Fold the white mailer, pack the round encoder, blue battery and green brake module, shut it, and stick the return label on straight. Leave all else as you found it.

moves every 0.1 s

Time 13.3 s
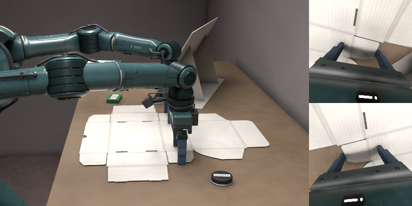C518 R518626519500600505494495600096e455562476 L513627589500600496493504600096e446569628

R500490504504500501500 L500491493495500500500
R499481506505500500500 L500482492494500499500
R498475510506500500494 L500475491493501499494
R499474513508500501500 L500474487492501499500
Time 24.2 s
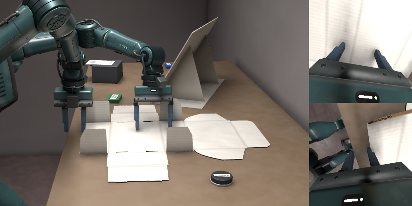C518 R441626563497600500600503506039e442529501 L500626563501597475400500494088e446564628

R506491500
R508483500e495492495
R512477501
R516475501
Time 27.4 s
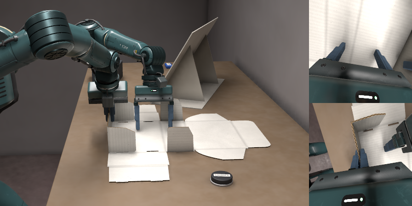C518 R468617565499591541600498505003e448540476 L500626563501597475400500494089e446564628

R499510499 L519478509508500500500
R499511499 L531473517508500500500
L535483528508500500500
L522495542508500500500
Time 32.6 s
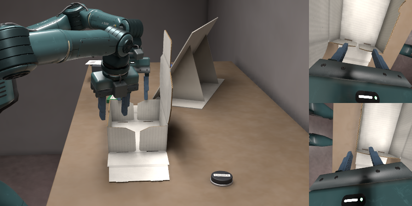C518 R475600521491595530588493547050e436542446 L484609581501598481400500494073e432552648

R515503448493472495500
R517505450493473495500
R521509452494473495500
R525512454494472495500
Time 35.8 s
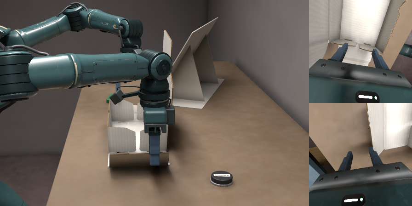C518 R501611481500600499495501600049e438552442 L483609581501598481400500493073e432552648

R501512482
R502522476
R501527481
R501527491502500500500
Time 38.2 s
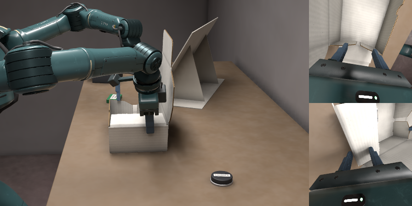C518 R498607528502592540495460592049e444552451 L483609581502598481400500494073e432552648

hold
hold
hold
hold
R503503505498497501500
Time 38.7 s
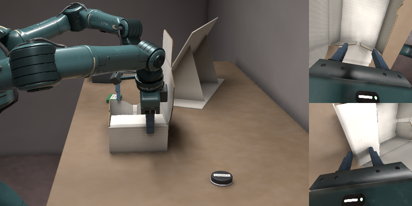C518 R498607528501592538495462592049e445551454 L483609581502598481400500494073e432552648

R504504509497496501493
R503506506493500492500
R502508499489505483492
R501515497487504486500
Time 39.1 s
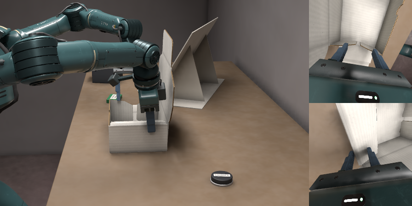C518 R499609529507595530492470595039e445547457 L483609581502598481400500494073e432552648

R501523498485501493495
R502527497486500497500
R502526498488500499500e507497522
R501523499490500499500e506498520
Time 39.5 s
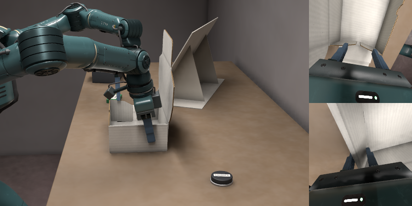C518 R499617528518598511491490599033e447545465 L483609581502598481400500494073e432552648

R501518499492500499495
R501511497495500500500
R502507495498500501471
R502505493
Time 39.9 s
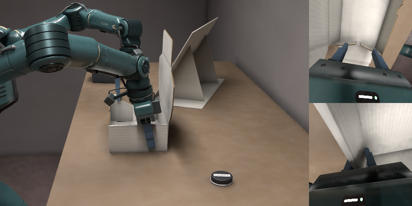C518 R499622528519598503492499600026e448545468 L483609581502598481400500494073e432552648

R502503492
R501502496
R501501499
hold
hold
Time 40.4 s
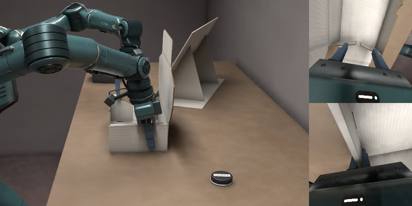C518 R499622526519598502492499600009e448545467 L483609581501598481400500494073e432552648

R503502500500500493500
R505504500500500486500
R506506500501500482500e496495493
R506509500501501482504e498501492
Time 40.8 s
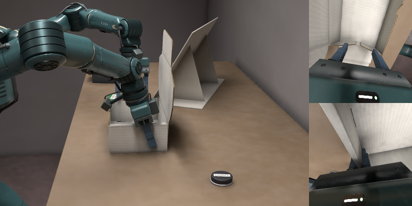C518 R500622526533594503491500600009e447543465 L483609581502598481400500494073e432552648

R505511500501501483500e500505494
R504513500500500485509e501507496
R501512500500500492500e502507498
R500511500500500496500
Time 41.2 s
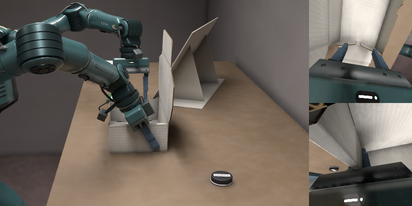C518 R502622526549587504491500600010e446544462 L483609581501598481400500494073e432552648

hold
R499512500
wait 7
R499511500
R499506500
R499502500500500497490
R499501500
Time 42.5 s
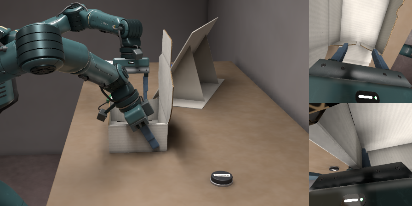C518 R502622526549587504492500600010e446544462 L483609581501598481400500494072e432552648

R500501501
hold
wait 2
B499497500
B496491500
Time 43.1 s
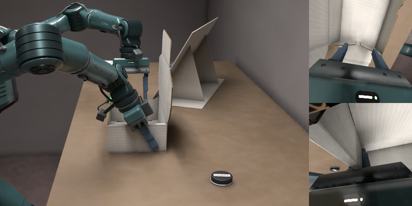C518 R501622526549587504492500600009e446544462 L483609581501598481400500494072e432552648

B492483500
B488476500
B487473500
B488474500
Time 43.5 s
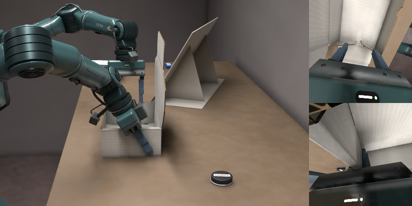C518 R497622517549587504493499600009e442544453 L479609572501598481400500494073e428552638

B490480500
B494489500
hold
hold
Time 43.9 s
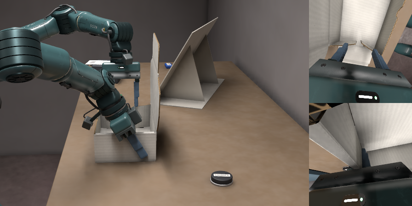C518 R494622511549587504493499600009e440544447 L476609565501598481400500494073e426552632

hold
hold
hold
R503504498500500499504 L501489500500500500500
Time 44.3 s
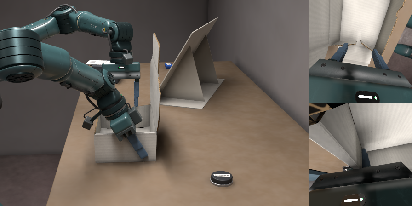C518 R495622511549587504493499600009e440544447 L476609566501598481400499493073e426552632

R505507497500499498500 L501479504500501500477
R503507496 L501480521500505499500
R503507497499500497500 L501492542502512499500
L503504552504527498500
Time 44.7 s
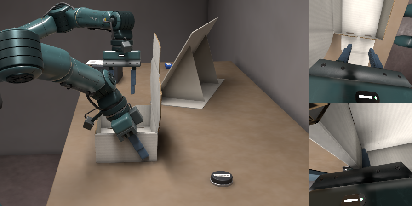C518 R495622510549587504492500600009e439544446 L477602578500598482400501507049e422552637

L503513554505541497500e488510517
L504517555506547497500
L505516555506548497500
L506517555506549497500
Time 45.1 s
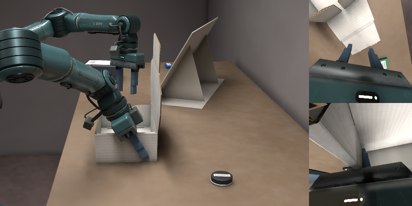C518 R495622510549587504492499600009e439544446 L478608599496600491422502563049e417557644

L507518553506549496500
L511527543506549496500e495510507
L513534530506545497500
L509524515505528498500
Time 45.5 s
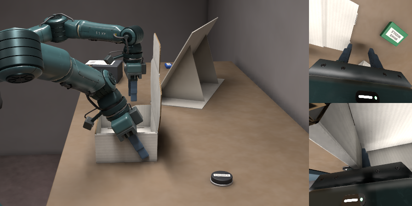C518 R495622510549587504493499600009e439544446 L482620619499600503488497599049e414562648

L504509505502510499500
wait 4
L501500499
hold
hold
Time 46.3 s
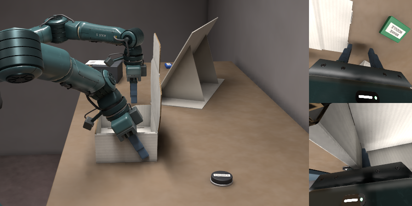C518 R495622510549587504493499600009e439544446 L483621619500600503491497600049e414563648

hold
L503510502500501500500
L505519503
L504520503
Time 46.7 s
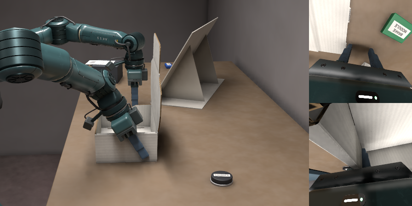C518 R495622510549587504493499600009e439544446 L484626620500600503492497600049e415564647

L502515500
L501508493
L501505487
L501504487500501501500
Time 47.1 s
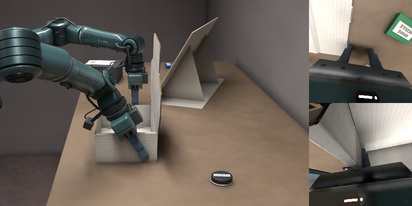C518 R495622510550587504493500600009e440544446 L484627618500600504492496600048e416565647

L501503492
L501498495498500500500
L501492494496500500500
L501484493
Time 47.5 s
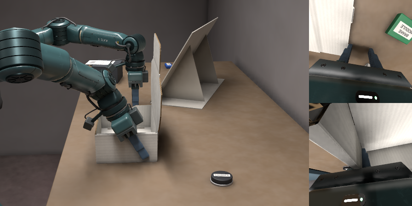C518 R495622510549587504493500600009e439544446 L484626617500600502492498600048e416565647

L501479491498501500500
L501477487
L502478484
L502480481
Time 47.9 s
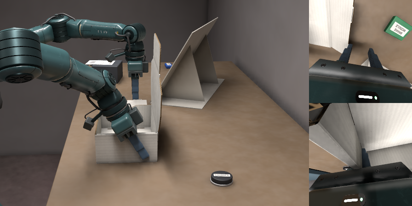C518 R495622510549587504493500600009e439544446 L484616614500600501492499600048e417562646

L502484482
L501497499e499496500
L499512518e491502508
L499522524
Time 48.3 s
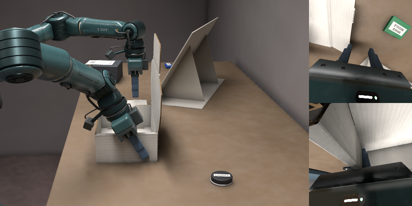C518 R495622510549587504493500600009e439544446 L484615616500600500493500600049e416560646

L499527519499500500500
L500526509499500500500
L501521499497500500500
L502509489489500499500
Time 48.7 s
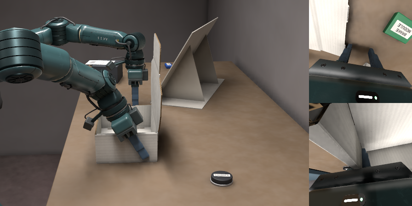C518 R495622510549587504493500600009e439544446 L484625618500600498493502600049e414565648

L502495484480499497505
L502485480472498493500
L503480472466497487515
L503482463465493480500
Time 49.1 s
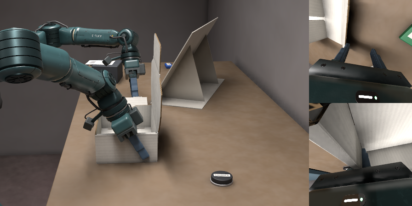C518 R495622510550587504493500600009e439544446 L485619611511591460492541591063e406570654

L504485459468488477507
L504485455472486479500e467512515
L504489451476486484500e480507508
L504495451482489489500
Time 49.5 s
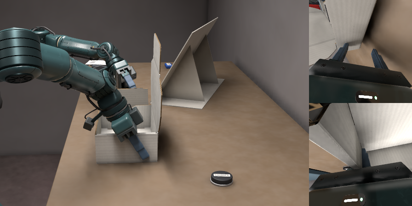C518 R495622510550587504492500600009e439544446 L486613589548556433495578562070e393575660

L504500456490494494494
L503499461499501500500
L503496466507506505497
L503494471514509508500
